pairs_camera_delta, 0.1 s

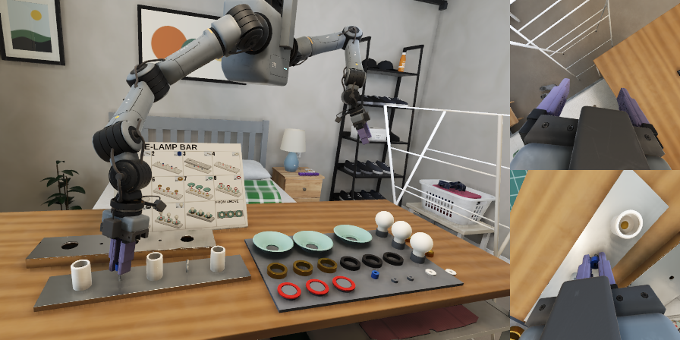R -304 216 650, -15 99 8, -91 -17 38, 16. L 517 -146 1333, 42 89 16, -44 35 -82, 91. Base. Camera 446, 8 -96 -26

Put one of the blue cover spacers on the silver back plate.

R: position x=+0 y=+5 z=+1 rotation rx=+0.1 ry=+0.0 rz=-0.1 grip=-5 | L: position x=+0 y=+0 z=+0 | base forward=+0 left=+0 turn_left=+0.0
